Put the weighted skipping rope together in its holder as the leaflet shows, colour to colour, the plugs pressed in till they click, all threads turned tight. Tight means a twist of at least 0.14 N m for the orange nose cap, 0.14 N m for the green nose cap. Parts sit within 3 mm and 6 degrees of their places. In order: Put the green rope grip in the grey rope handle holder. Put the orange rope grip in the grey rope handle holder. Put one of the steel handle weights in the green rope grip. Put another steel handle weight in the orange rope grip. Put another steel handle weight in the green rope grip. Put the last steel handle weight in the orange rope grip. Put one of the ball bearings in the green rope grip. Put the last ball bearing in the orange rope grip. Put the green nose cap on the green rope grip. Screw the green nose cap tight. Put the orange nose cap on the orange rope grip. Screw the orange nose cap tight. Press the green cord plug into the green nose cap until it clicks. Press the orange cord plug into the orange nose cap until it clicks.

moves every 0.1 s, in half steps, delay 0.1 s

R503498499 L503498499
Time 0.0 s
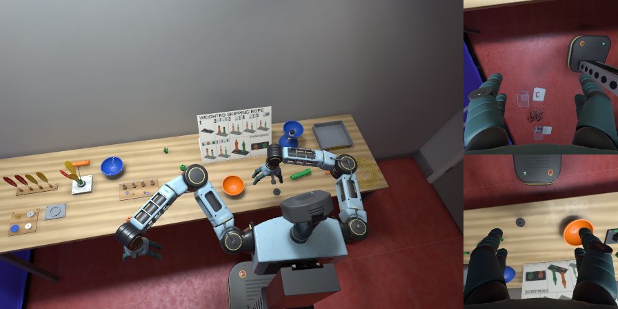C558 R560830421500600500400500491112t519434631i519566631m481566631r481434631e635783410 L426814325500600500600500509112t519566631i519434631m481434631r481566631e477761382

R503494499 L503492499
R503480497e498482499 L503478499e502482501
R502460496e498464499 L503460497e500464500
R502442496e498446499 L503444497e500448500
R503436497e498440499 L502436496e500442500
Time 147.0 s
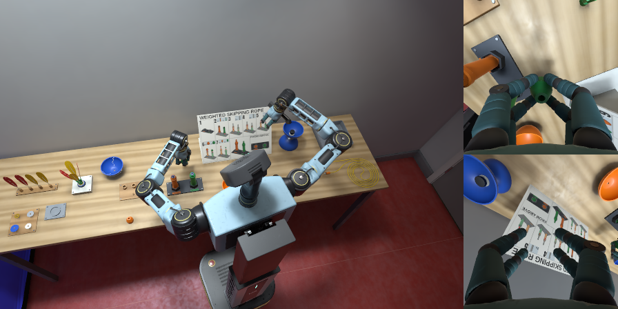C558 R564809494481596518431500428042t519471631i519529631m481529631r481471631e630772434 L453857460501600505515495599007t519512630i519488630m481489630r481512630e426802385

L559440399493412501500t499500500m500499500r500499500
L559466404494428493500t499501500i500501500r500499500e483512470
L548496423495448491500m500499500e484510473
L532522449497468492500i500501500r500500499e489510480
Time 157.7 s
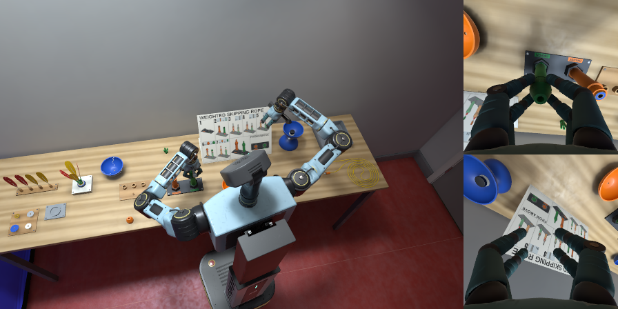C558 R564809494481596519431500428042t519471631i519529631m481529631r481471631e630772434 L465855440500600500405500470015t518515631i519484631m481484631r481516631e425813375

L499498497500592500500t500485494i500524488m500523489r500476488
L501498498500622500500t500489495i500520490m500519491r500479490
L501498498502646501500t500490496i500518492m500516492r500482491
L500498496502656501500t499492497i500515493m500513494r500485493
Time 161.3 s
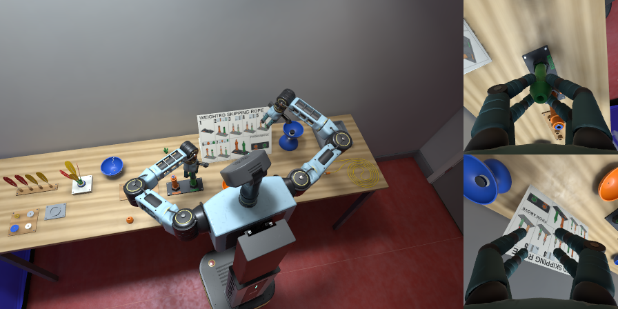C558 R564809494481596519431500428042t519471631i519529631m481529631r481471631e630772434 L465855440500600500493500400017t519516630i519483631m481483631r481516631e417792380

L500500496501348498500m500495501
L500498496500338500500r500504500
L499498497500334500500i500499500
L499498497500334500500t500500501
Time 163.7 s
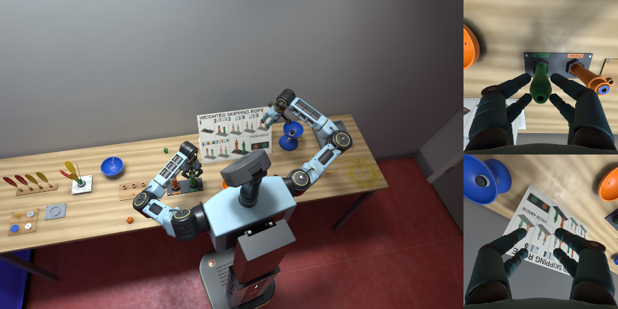C558 R564809494481596519431500428042t519471631i519529631m481529631r481471631e630772434 L465855440500600500404500471028t519522631i519478631m481478631r481522631e424811375

hold
hold
hold
hold
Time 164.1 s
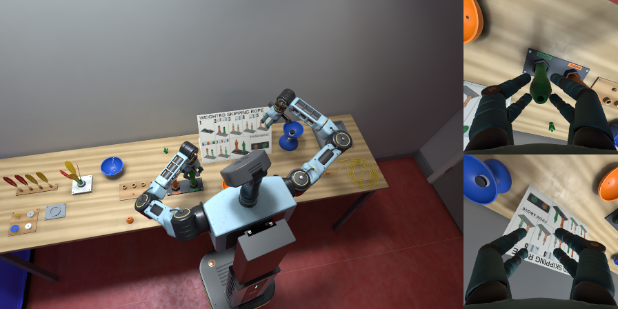C558 R564809494481596519431500428042t519471631i519529631m481529631r481471631e630772434 L465855440500600500413500452028t519522631i519478631m481478631r481522631e426814375

L501498498500502500500t500494500i500505500m500506500r500495500
L501498498500506500500
L499498497500510500500t500494500i500505500m500506500r500495500
L499500497500512500500t500496500i500505500m500504500r500495500
L499500497500514500500t500494498i500508498m500509497r500492498
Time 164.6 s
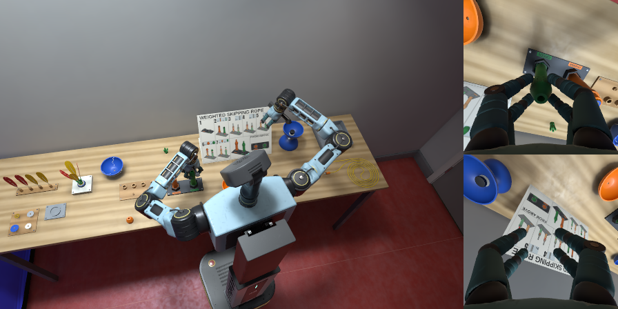C558 R564809494481596519431500428042t519471631i519529631m481529631r481471631e630772434 L465855440500600500411500453019t519517631i519482631m481483631r481518631e426814375

L499500497500520500500t500499500i500503500m500501500r500497500
L499498497500536500500i500501500
L499498497502558501500
L499500497502592501500
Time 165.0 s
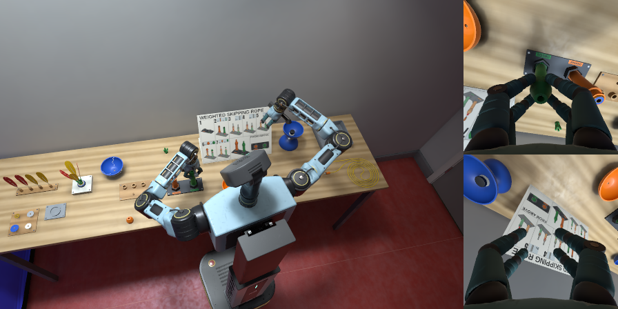C558 R564809494481596519431500428042t519471631i519529631m481529631r481471631e630772434 L465855440500600500407500463013t519514631i519485631m481485631r481515631e425813375

L500500496500624500500
L499500497500648500500
L499498497500660500500t499500499i500501500
L499498497502664501500m500501499r500498499
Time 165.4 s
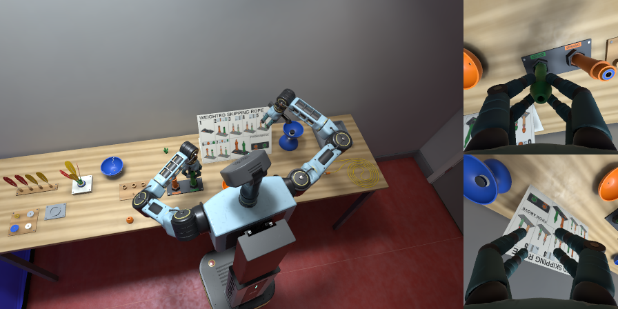C558 R564809494481596519431500428042t519471631i519529631m481529631r481471631e630772434 L465855440500600500401500517014t519515631i519485631m481485631r481515631e423810376

L499500497502666501500
L500500496501666503500
L499498497499666502500
L499498497499666502500
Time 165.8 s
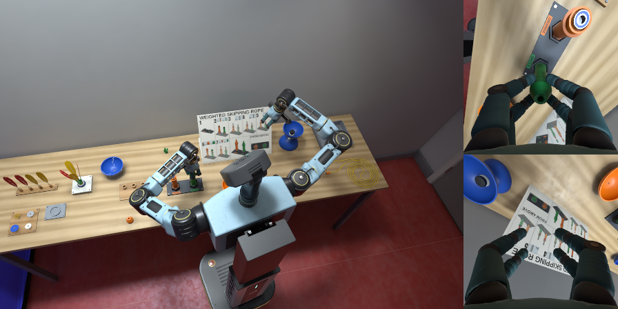C558 R564809494481597519431500428042t519471631i519529631m481529631r481471631e630772434 L465855440500600501449500586014t518515631i519485631m481485631r481515631e421805377

L499498497500666500500i500501500
L499498497500666500500t500500501
L499498497500668500500m500501500
L499498497502668501500
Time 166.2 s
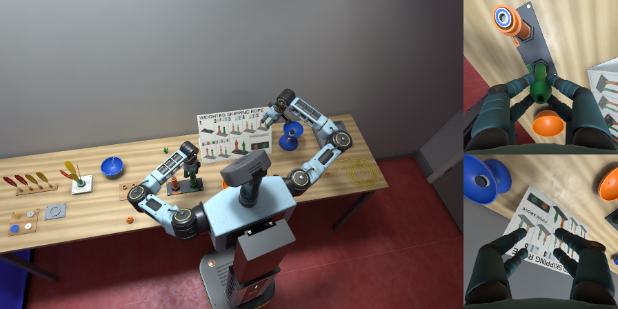C558 R564809494481596519431500428042t519471631i519529631m481529631r481471631e630772434 L465855440500600500543500590014t518515631i519485631m481485631r481515631e419801378

L499498497502668501500
L499500497502666501500i500502499
L499500497500666500500
L499500497500666500500
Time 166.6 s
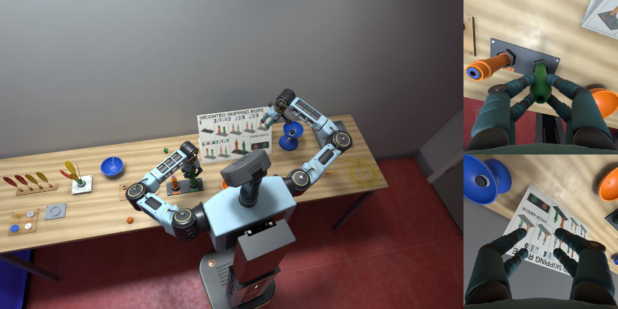C558 R564809494481596519431500428042t519471631i519529631m481529631r481471631e630772434 L465855440500600501594500535014t518515632i519485631m481485631r481515631e418798378

L499500497499666502500t500499499
L499500497500666500500
L499498497500666500500
L499498497500666500500m500501500
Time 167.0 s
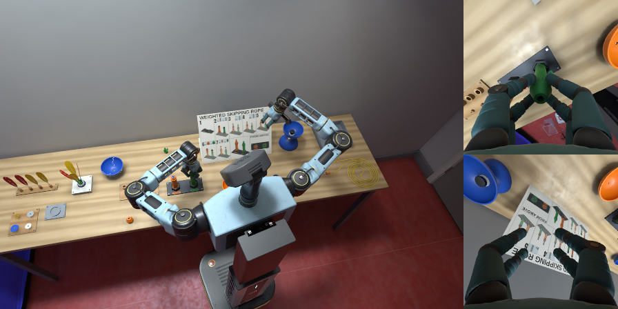C558 R564809494481596519431500428042t519471631i519529631m481529631r481471631e630772434 L465855440500600500581500442013t519515631i519485631m481485631r481515631e418794379

L499498497502668501500
L499498497502668501500
L499500497502660501500
L499498497500618500500
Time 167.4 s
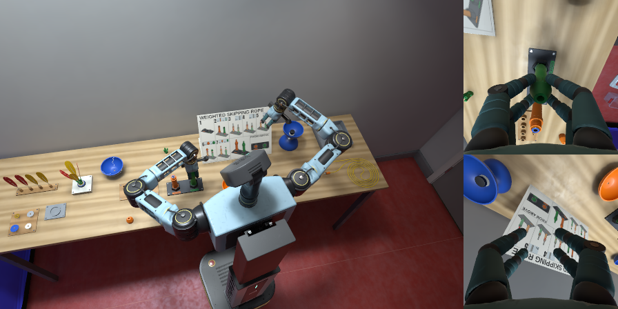C558 R564809494481597519431500428042t519471631i519529631m481529631r481471631e630772434 L465855440500600501508501400013t519515631i519485631m481485631r481515631e417792380

L499500497499570502500
hold
Lt500499500r500499500
L499498497500504500500
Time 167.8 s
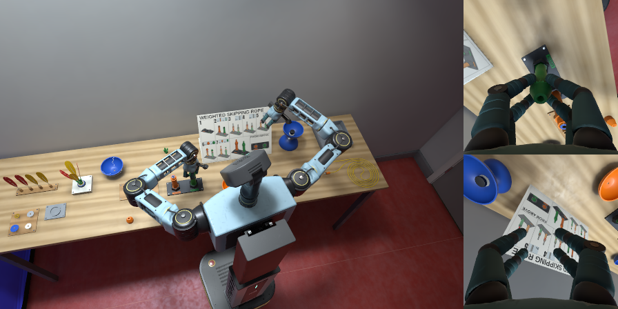C558 R564809494481596519431500428042t519471631i519529631m481529631r481471631e630772434 L465855440500600500468500405013t519515631i519485631m481485631r481515631e417791380

hold
hold
hold
L499498497500494500500t500506500i500495500m500495500r500505500
L499498497500484500500t500509500i500492500m500492500r500508500
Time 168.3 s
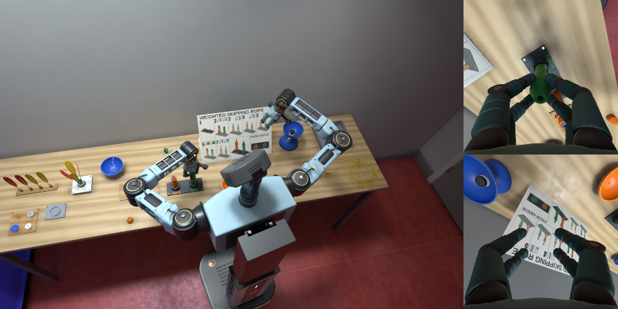C558 R564809494481596519431500428042t519471631i519529631m481529631r481471631e630772434 L465855440500600500467500406013t519514631i519485631m481485631r481515631e417791380

L501498498500462500500t500510500i500491500m500491499r500508500
L502500496501434498500t500504500i500495500m500495500r500505500
L501500498501398498500r500502500
L499500497501370498500t500498500
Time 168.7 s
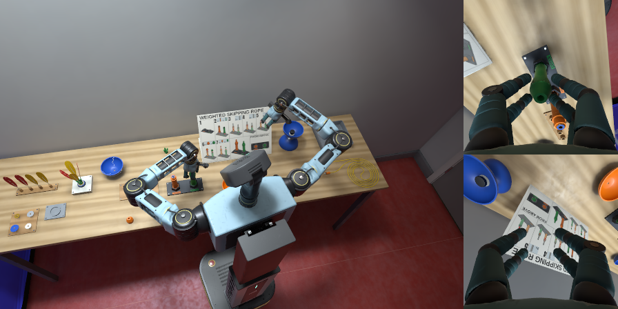C558 R564809494481596519431500428042t519471631i519529631m481529631r481471631e630772434 L465855440500600500482500402030t519524631i519478631m481478631r481522631e417791380

L499500497500350500500i500501500m500501500
L499500497500340500500
L499500497500334500500
L500500496501332498500
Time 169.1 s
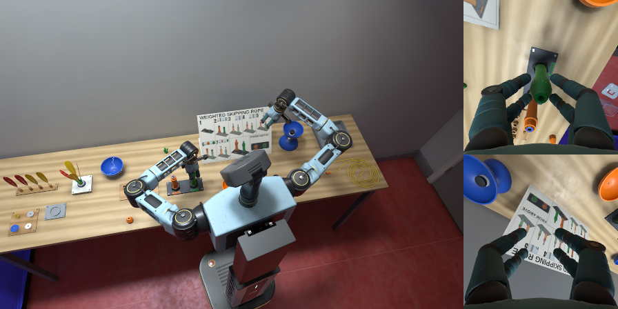C558 R564809494481596519431500428042t519471631i519529631m481529631r481471631e630772434 L465855440500600500560500420028t519522631i519478631m481478631r481522631e418794379

L499498497501332498500
L499498497501334498500
L499498497500334500500
L499500497500334500500
